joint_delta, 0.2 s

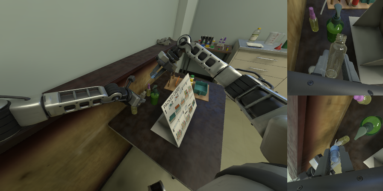R joints 67 47 -47 75 -83 84 -147, 561 -241 254, 21 59 -78, -13 -77 -62, 20. L joints 81 10 -100 82 -112 30 15, 510 -147 144, 33 -67 -66, -92 -40 -5, 29. Torso joints 397. Base. Head -19 41. Camera 119 -28 528, 71 -25 -66, -33 -95 0

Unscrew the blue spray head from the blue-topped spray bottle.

R483490498439495471519480 L458436508429366520622471
